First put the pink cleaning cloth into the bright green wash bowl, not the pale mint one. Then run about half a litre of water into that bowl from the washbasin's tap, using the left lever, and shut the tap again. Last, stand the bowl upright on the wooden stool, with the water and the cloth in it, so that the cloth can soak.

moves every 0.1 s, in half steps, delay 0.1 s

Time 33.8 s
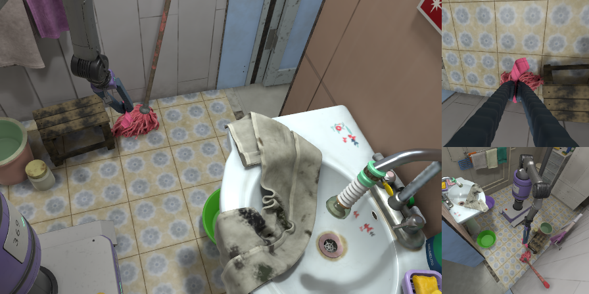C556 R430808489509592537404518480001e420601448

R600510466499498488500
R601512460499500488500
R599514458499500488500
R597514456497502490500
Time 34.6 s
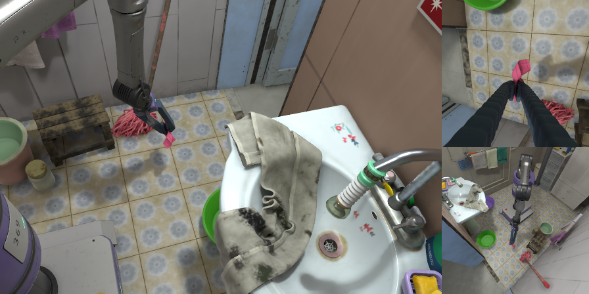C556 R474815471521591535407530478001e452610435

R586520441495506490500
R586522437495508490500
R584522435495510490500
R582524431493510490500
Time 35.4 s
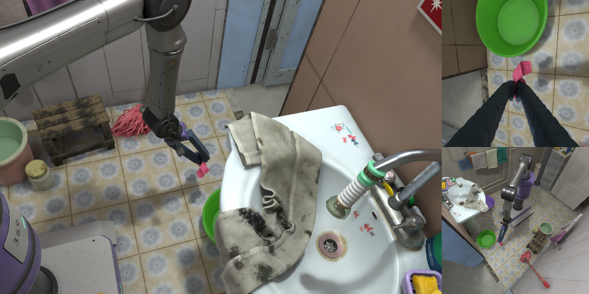C556 R512827441535591523409539486001e477623416

R569528422490514491500
R565530420490516491500
R563530418490516491500
R559528415490516491500
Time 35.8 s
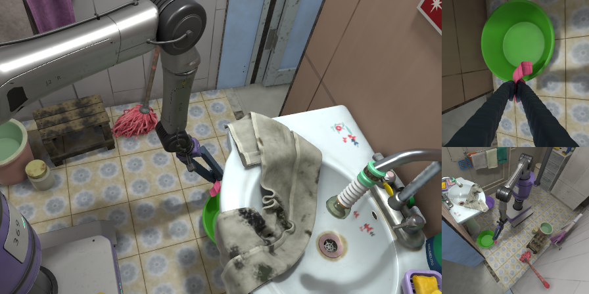C556 R526833426540590515410542491001e483629410

R555530415490514493500
R551528419490514493500
R542524426492514494500
R531514446494510496500
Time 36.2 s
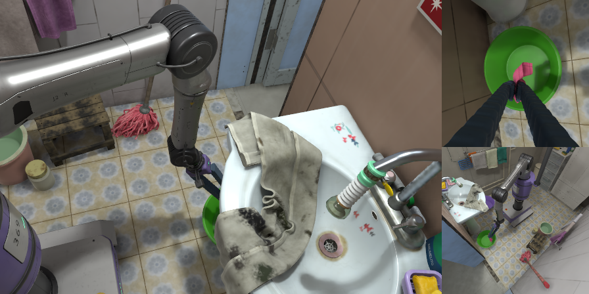C556 R539841406545589504411545499001e490639399

R520510463494506498500
R511502483496504498500
R502498494
hold
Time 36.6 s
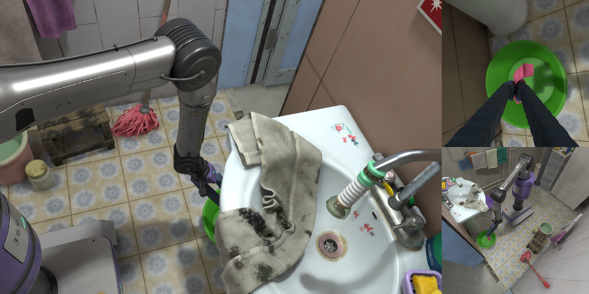C556 R543843399546589500411546501001e492641397

hold
R504516500
R508536500
R510560501
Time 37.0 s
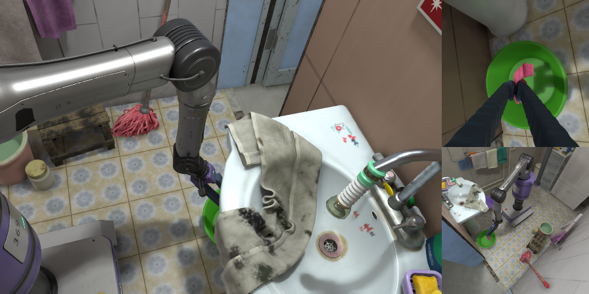C556 R543845399547589499411547501001e491643397

R512572501
R514582501
R514582499502500498500
R514578499
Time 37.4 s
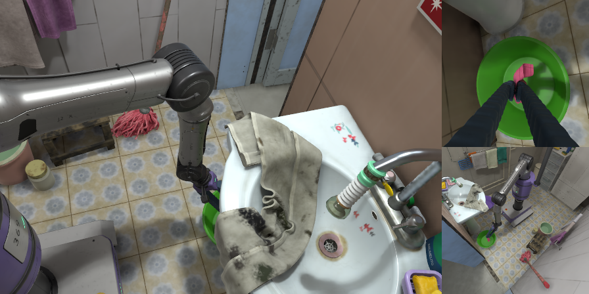C556 R546861400546589498411546501001e489659395

R514574501502500498500
R512556501
R506538500502500498515
R504514500
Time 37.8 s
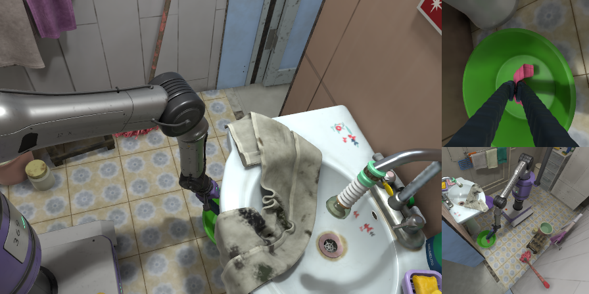C556 R549877399546589498411546502001e485676390

R500500500502500498532
R500492502
R500490502500500500516
R502490502
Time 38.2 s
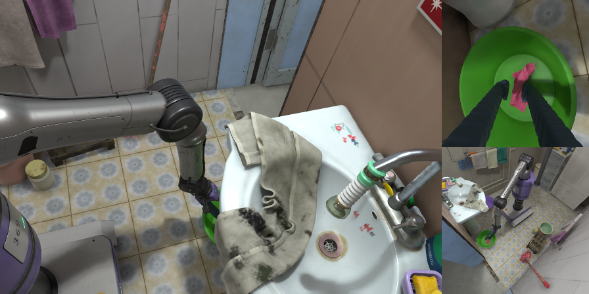C556 R549879399547588499412547502034e484679389

R500490500
hold
hold
hold
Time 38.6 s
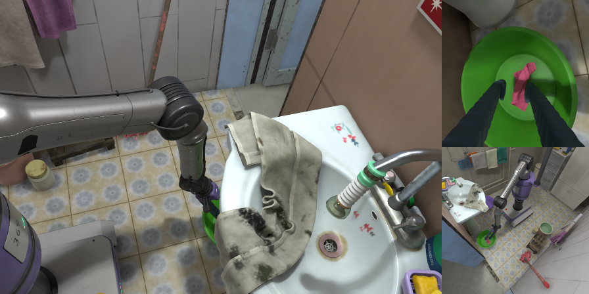C556 R549878400547588499412547502049e485677389

R492482500
R482464501500498500503
R472444502
R462432500500498500500
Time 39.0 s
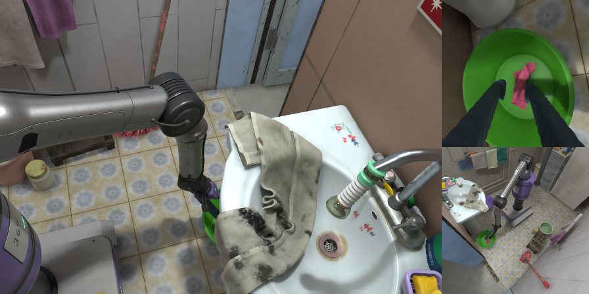C556 R546873400547588500412547502052e486670392

R448426501500498502500
R432430500498496504497
R418450499498496508500
R408468497499498512497
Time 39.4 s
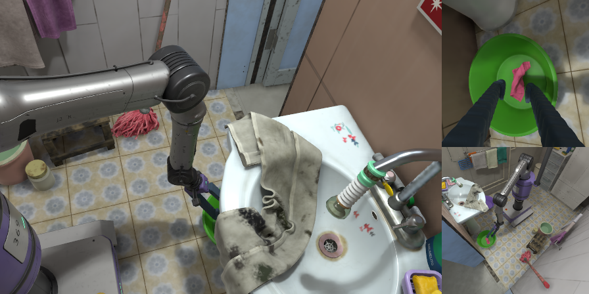C556 R536860400546589501411546500049e487658398

R412490495499500514500
R424500495497500512500
R442506495497500510500
R460504496
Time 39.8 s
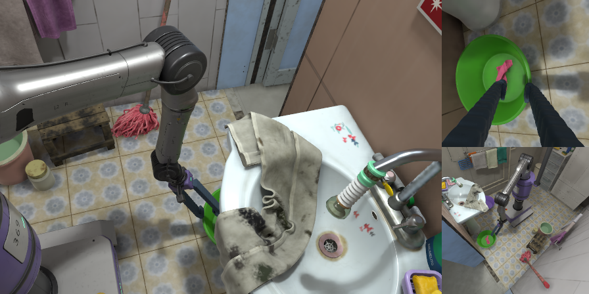C556 R518857399540592501408540498046e484651404

R478500499500500504500
hold
hold
hold
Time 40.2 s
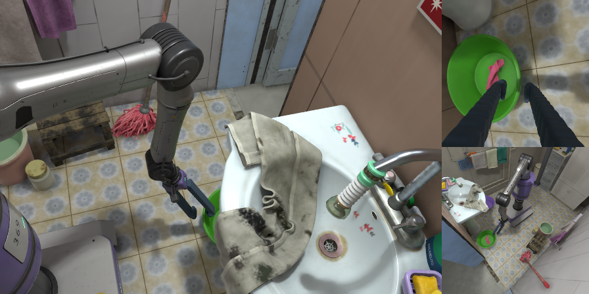C556 R512857399537593501407537498046e482651406

R508514498500500500497
R514532499500500500496
R518544499
R520546501
